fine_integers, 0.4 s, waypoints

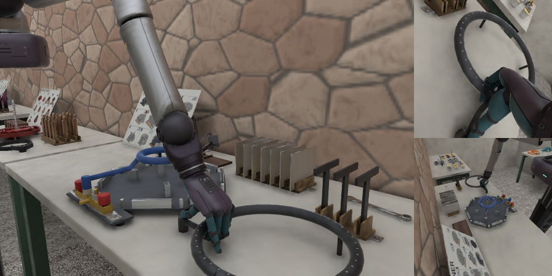R 429 -446 836, -7 14 -99, 43 -89 -16, 61, tips 15 -36 106, 19 34 102, 5 46 118, -10 36 102, -28 94 108. Base. Camera 157 -1024 1189, 41 89 -22, 91 -42 -2
42861,-44609,83555,-29130,-6716,527,6113,1467,-3620,10577,1888,3376,10234,462,4608,11797,-973,3581,10152,-2776,9379,10753,0,0,0

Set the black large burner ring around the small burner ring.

42874,-44626,83826,-29366,-6776,422,5962,1471,-3619,10576,2014,3069,10131,488,4603,11791,-975,3589,10125,-2818,9608,10693,-1,0,-1
